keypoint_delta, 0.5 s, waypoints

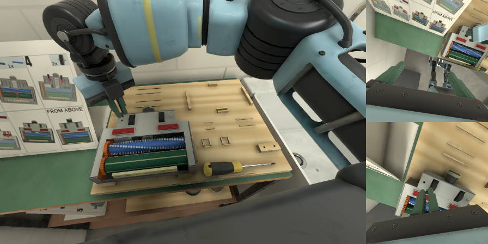R -175 298 271, -1 100 -2, 73 2 69, 8. L -320 99 94, 0 100 0, 98 0 21, 110. Base. Head -12 52. Camera 410, 0 79 62, 100 0 0

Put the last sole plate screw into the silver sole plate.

R488517504504501506493501496 L500500500 B500500500
